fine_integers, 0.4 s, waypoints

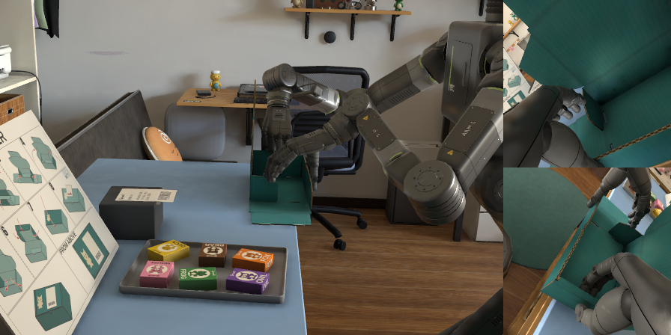R 477 -109 910, 0 -11 -99, 1 99 -11, 11, tips 16 35 122, 23 61 124, 6 61 123, -11 43 56, -22 42 51. L 458 100 919, 24 2 -97, -96 -11 -24, 96, tips 15 9 124, 21 -107 123, 4 -101 125, -12 -96 121, -28 -97 106. Base. Camera 517 1486 1341, 2 -96 -27, -100 -3 3
47714,-10878,90978,-112,-31362,1722,1079,1567,3520,12236,2282,6062,12386,622,6135,12329,-1054,4300,5617,-2210,4195,5125,45804,10028,91872,-22071,19621,-2508,9600,1512,869,12409,2054,-10669,12333,402,-10125,12543,-1221,-9626,12146,-2756,-9654,10626,0,0,0

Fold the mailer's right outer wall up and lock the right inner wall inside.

47741,-11178,90952,-100,-31394,-225,0,1806,5946,11313,2106,4725,11954,523,4882,11899,-1055,4300,5687,-2182,4092,5180,45793,10096,91279,-22206,19738,-2214,9408,1520,823,12445,2078,-9982,12546,403,-10068,12540,-1227,-9674,12149,-2776,-9707,10608,4,-8,-3
